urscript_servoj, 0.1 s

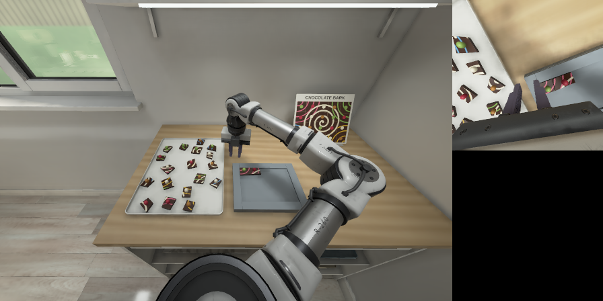R joints 66 96 -81 103 -82 97 -124, 717 -118 88, 0 0 -100, -31 -95 0, 25. Torso joints 596. Base. Head -8 42. Camera 253 -12 534, 74 -10 -67, -14 -99 0
servoj([1.1513, 1.6811, -1.4159, 1.8057, -1.4259, 1.6980, -2.1581])
rq_move(197)
set_torso([0.596])
set_base([0.000, 0.000, 0.0000])
set_head([-0.1416, 0.7330])

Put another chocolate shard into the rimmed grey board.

servoj([0.9909, 1.6843, -1.4480, 1.7037, -1.4433, 1.6769, -2.1040])
set_base([0.000, 0.000, -0.0001])
